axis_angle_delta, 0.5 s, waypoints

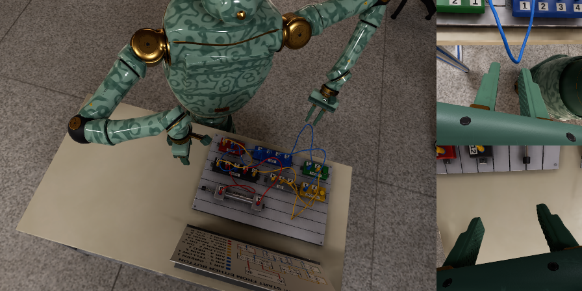R 331 -172 1063, 6 16 -99, 95 -30 1, 65. L 241 359 948, 43 -40 -81, -67 -74 1, 23. Base. Camera 768 -259 2083, -39 17 -90, 23 97 9

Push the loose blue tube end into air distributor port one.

right position: 0.0 0.0 0.1; gripper: 11.0
left position: -5.1 5.5 0.4; rotation: 0.36 -0.79 -0.50 1.0; gripper: 7.5
base: 0.0 0.0 0.0
